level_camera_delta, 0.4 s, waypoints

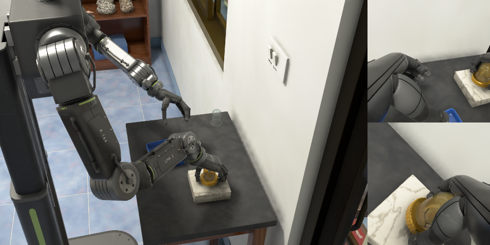R 85 1038 1030, -2 100 0, 97 1 26, 63, tips 13 2 104, 17 77 105, 3 76 105, -11 77 102, -23 78 91. L -25 940 1210, 16 73 -66, -97 0 -24, 62, tips 13 -2 105, 18 -76 105, 3 -77 105, -10 -77 102, -24 -79 90. Base. Camera 1088, 0 62 79, 100 0 0

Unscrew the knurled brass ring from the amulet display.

R501500498499603498499t500500500i500501500m500501500r500500500l500500500 L500500500500500500501t500500500i500500500m500500500r500500500 B500500500
